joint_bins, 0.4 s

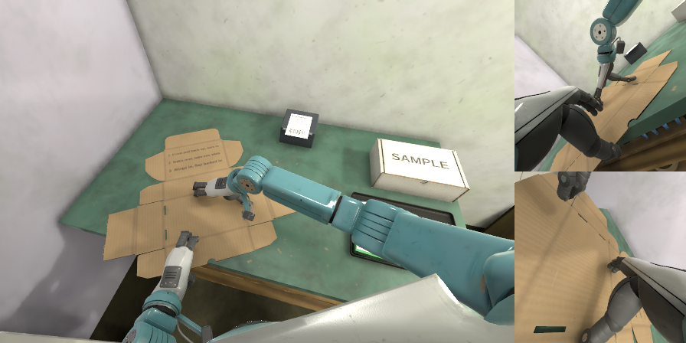R joints 37 13 -54 75 35 -48 -22, 499 -16 -4, 21 -9 -97, 46 89 2, 96, tips 15 -37 105, 21 130 107, 4 131 108. L joints -22 17 -34 120 -41 -33 46, 329 85 38, 46 -12 -88, -85 22 -47, 71, tips 15 -4 124, 21 -89 126, 4 -90 125. Torso joints 405. Base. Head -15 52. Camera 109 -20 615, 60 -16 -79, -26 -97 0

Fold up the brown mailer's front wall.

128 128 128 128 128 128 128 255 127 128 129 128 128 128 128 128 128 129 128 128 127 129 128 128 188 128 128 128 128 128 128 128 128 128 128 128 128 128 128 128
